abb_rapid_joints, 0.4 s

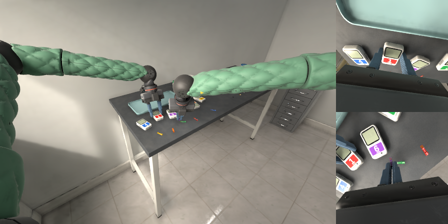R joints 108 17 -105 111 -98 69 -104, 688 144 32, 32 12 -94, 35 -94 0, 5. L joints 118 54 -124 107 123 -73 90, 704 278 18, -23 -26 -94, 75 -66 1, 44. Torso joints 450. Camera 147 31 428, 79 26 -55, 31 -95 0
T_ROB_R: MoveAbsJ [107.6,17.4,-104.6,111.0,-97.6,69.5,-104.2], vmax, fine, tool0;
T_ROB_R: g_MoveTo 5.1;
T_ROB_L: MoveAbsJ [118.1,53.5,-124.3,107.3,123.1,-73.4,89.8], vmax, fine, tool0;
T_ROB_L: g_MoveTo 44.2;
Set_torso [449.7];

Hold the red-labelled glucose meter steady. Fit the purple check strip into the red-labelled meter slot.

T_ROB_R: MoveAbsJ [106.1,16.2,-102.7,111.9,-96.5,66.1,-119.2], vmax, fine, tool0;
T_ROB_R: g_MoveTo 0.0;
T_ROB_L: g_MoveTo 39.3;
